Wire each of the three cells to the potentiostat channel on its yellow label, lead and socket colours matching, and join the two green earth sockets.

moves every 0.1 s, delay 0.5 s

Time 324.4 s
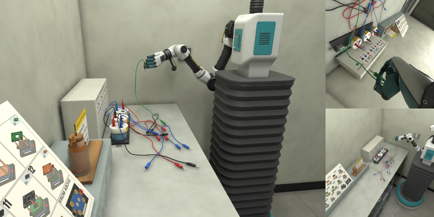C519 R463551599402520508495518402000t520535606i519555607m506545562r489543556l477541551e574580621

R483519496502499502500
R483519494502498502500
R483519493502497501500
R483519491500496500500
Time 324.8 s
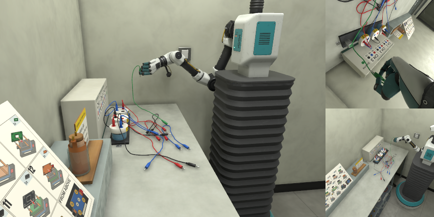C519 R455561601401512509494526404000t520535606i519555607m506545562r489543556l477541551e574580620

R483519490499496500500
R483519487498495499500
R484519484497495498500
R484518482495495497500t500511495i502489493
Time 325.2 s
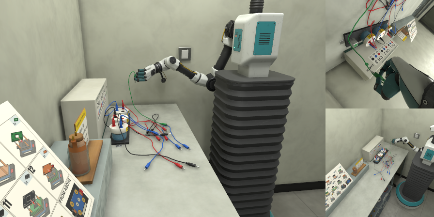C519 R448568599401509507495528404000t520535606i519555607m506545562r489543556l477541551e572580618

R485518482494495497500
R486519482493494496500t500510495
R487519482492495496500t502513494i500487491
R489518483492496496500t502511494i498488491
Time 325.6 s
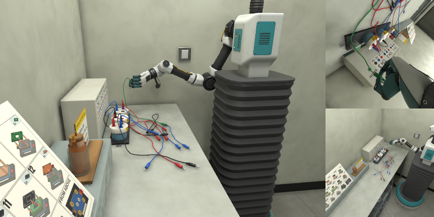C519 R440578594401510500503526403000t520535606i519555607m506545562r489543556l477541551e565577616

R491517485493498496500i500489492
R495513491t502510495i502490493
R500509496499499499500
R502504499
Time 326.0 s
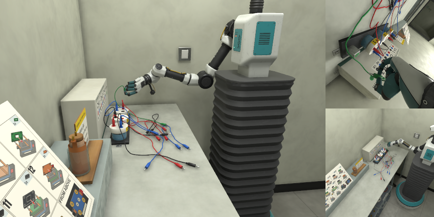C519 R434586587401514492510517402000t518535606i523555608m506545562r489543556l477541551e559575614

hold
hold
hold
hold
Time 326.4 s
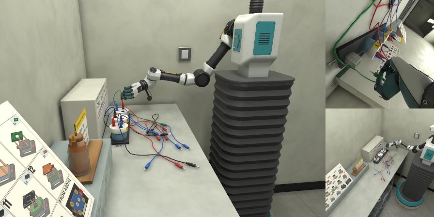C519 R430593582402517489513509401000t520535606i519556608m506545562r489543556l477541551e553571612

R502498500
R502498501
hold
hold
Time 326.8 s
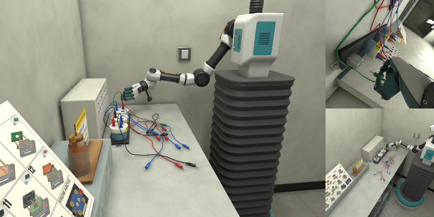C519 R430594582402518488514509401000t520535606i519556608m506545562r489543556l477541551e553571612

hold
R500501499
R500503498500500499500
R500503498
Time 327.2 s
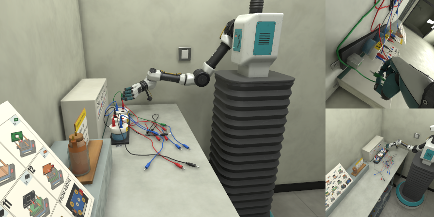C519 R430594583402518488514509401000t520535606i519556608m506545562r489543556l477541551e553571613

R500503498500500499500
R500503499500500499500
R500503499500500499500
R499503499500500498500
R499503498
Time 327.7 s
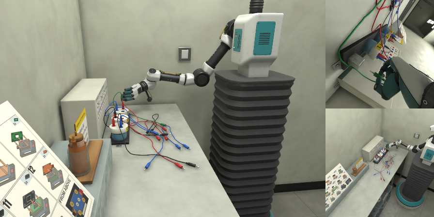C519 R430595583402518488514509401000t520535606i519556608m506545562r489543556l477541551e552571612

R500503498499500499500
R501504498
R500503499500500499500
R500503499
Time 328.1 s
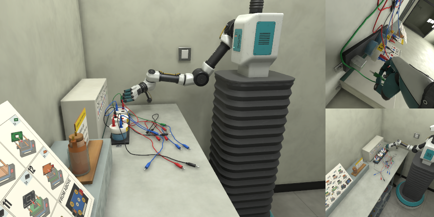C519 R430598583403520488514509401000t520535606i519556608m506545562r489543556l477541551e551570612

R501503499
R501503499
R501503499
R501504500t500510496
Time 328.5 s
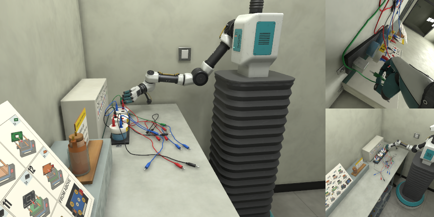C519 R429600582403522488514507401000t520535606i519556608m506545562r489543556l477541551e550569612

R501504500
R501503499
R501502499
hold
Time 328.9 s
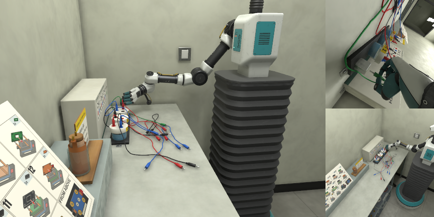C519 R429602582403522488514508401000t520535606i519556608m506545562r489543556l477541551e549569612

hold
R501500500t501513493i503486490
R501501500t501516491i503484488
Rt502518490i504482487
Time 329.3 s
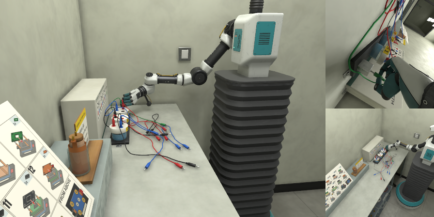C519 R429604582403522488514507401000t519536606i519556608m506545562r489543556l477541551e549568612

Rt502520488i505481485
Rt502522486i505479482
hold
R502500499i505479483
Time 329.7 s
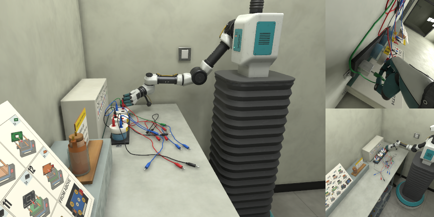C519 R429604582403522488514507401000t519536606i519556608m506545562r489543556l477541551e548568612

R503500499
R505501499
R504503499
R504505499
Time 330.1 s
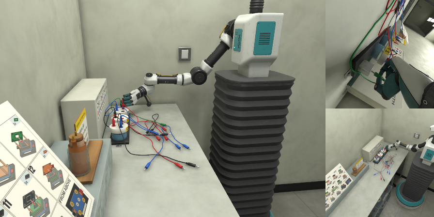C519 R429604582403522488514508401000t519536606i519556607m506545562r489543556l477541551e548568612

R503506500
R503508500
R502506500
R502506501
